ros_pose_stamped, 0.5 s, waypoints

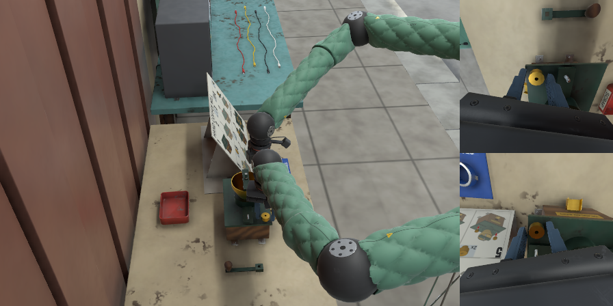R 780 -269 131, 0 0 -100, -42 91 0, 36. L 757 -88 131, 0 1 -100, 99 -13 0, 36. Camera 748 927 1220, 8 -77 -64, -100 -9 -3
right_pose: {position: {x: 0.7804, y: -0.2695, z: 0.1309}, orientation: {x: -0.214, y: 0.977, z: 0.000, w: 0.001}}
right_gripper: {position: 0.0363}
left_pose: {position: {x: 0.7565, y: -0.0878, z: 0.1307}, orientation: {x: -0.752, y: -0.660, z: -0.002, w: 0.003}}
left_gripper: {position: 0.0363}

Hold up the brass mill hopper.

right_pose: {position: {x: 0.7801, y: -0.2748, z: 0.1582}, orientation: {x: -0.151, y: 0.989, z: -0.005, w: 0.008}}
left_pose: {position: {x: 0.7561, y: -0.0877, z: 0.1622}, orientation: {x: -0.752, y: -0.659, z: -0.002, w: 0.003}}
